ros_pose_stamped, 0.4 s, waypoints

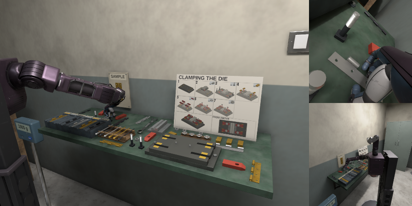R 518 -342 -3, 0 0 -100, 56 83 0, 20, tips 14 17 90, 14 62 91, 5 37 62, -9 34 55, -18 33 50. Base. Camera -742 -631 469, 96 -2 -29, -3 -100 -5
pose: {position: {x: 0.5179, y: -0.3418, z: -0.0026}, orientation: {x: -0.294, y: -0.956, z: -0.002, w: 0.002}}
gripper: {position: 0.0196}
thumb: {thumb_x: 0.0137, thumb_y: 0.0170, thumb_z: 0.0904}
index: {index_x: 0.0137, index_y: 0.0617, index_z: 0.0909}
middle: {middle_x: 0.0053, middle_y: 0.0367, middle_z: 0.0620}
ring: {ring_x: -0.0087, ring_y: 0.0337, ring_z: 0.0554}
little: {little_x: -0.0182, little_y: 0.0327, little_z: 0.0500}
base: {forward: 0.0000, left: 0.0000, turn_left: 0.000}

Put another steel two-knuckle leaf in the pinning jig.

pose: {position: {x: 0.5178, y: -0.3421, z: -0.0037}, orientation: {x: -0.294, y: -0.956, z: -0.001, w: 0.002}}
gripper: {position: 0.0116}
thumb: {thumb_x: 0.0137, thumb_y: 0.0220, thumb_z: 0.0904}
index: {index_x: 0.0148, index_y: 0.0554, index_z: 0.0912}
middle: {middle_x: 0.0053, middle_y: 0.0367, middle_z: 0.0621}
ring: {ring_x: -0.0087, ring_y: 0.0336, ring_z: 0.0554}
little: {little_x: -0.0180, little_y: 0.0327, little_z: 0.0501}
base: {forward: -0.0001, left: -0.0002, turn_left: 0.000}
